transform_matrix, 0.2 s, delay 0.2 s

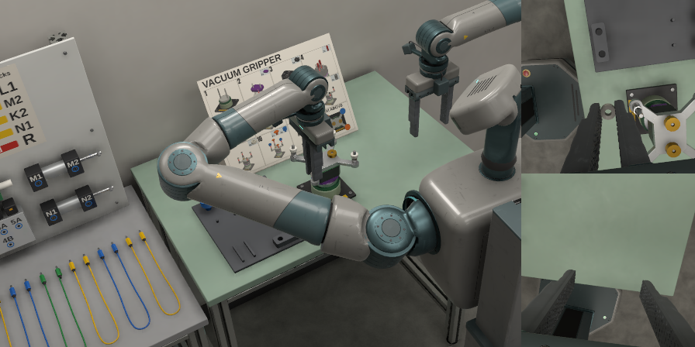R 446 -100 178, 0 0 -100, 9 -100 0, 84. L 408 245 193, 0 0 -100, 99 11 0, 18. Base. Camera -773 725 1355, 71 -21 -67, -37 -92 -11
right matrix: 0.996 0.085 -0.002 0.446 0.085 -0.996 0.001 -0.100 -0.002 -0.002 -1.000 0.178; gripper: 0.084
left matrix: -0.106 0.994 0.003 0.408 0.994 0.106 0.003 0.245 0.003 0.003 -1.000 0.193; gripper: 0.018
base: 0.000 0.000 0.000

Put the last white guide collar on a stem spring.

right matrix: 0.996 0.086 -0.002 0.446 0.086 -0.996 0.001 -0.100 -0.002 -0.001 -1.000 0.178
left matrix: -0.105 0.994 0.004 0.422 0.994 0.105 0.003 0.240 0.003 0.004 -1.000 0.192; gripper: 0.000
